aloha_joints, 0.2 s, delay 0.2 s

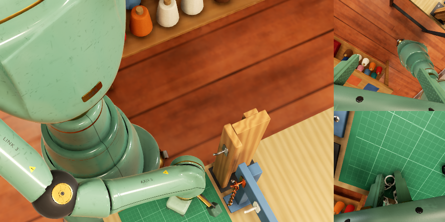R joints 63 2 -100 60 -133 79 26, 440 2 12, 0 0 -100, 27 -96 0, 20. L joints 20 111 -4 122 151 -113 65, 291 422 422, 0 0 -100, 0 -100 0, 110. Torso joints 497. Base. Camera 629 -251 1306, -28 28 -92, 72 69 -1
[0.345, 1.929, -0.065, 2.126, 2.643, -1.965, 1.137, 1.00, 1.104, 0.029, -1.751, 1.040, -2.325, 1.387, 0.459, 0.18, 0.497, 0.000, 0.000, 0.000]

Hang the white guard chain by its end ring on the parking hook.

[0.345, 1.929, -0.064, 2.127, 2.643, -1.964, 1.138, 1.00, 1.131, 0.084, -1.740, 1.146, -2.325, 1.382, 0.465, 0.11, 0.497, 0.000, 0.000, 0.000]
